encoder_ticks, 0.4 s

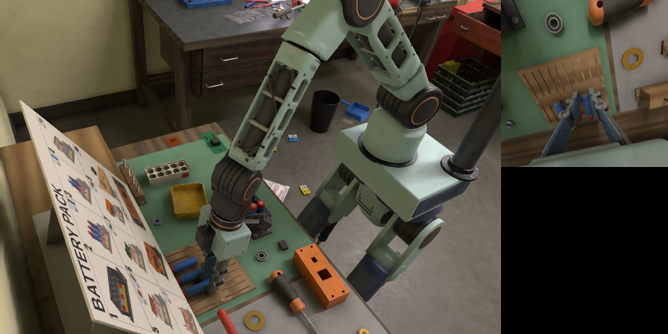R joints 5 41 14 107 -21 27 23, 543 51 30, 13 0 -99, 0 100 0, 20. Torso joints 371. Base. Camera 790 469 795, -44 -60 -67, -85 51 11
2104,2510,2206,3262,1812,2361,2313,20,371,0,0,2048

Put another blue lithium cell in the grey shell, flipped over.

2103,2512,2204,3262,1811,2358,2314,9,371,0,0,2048
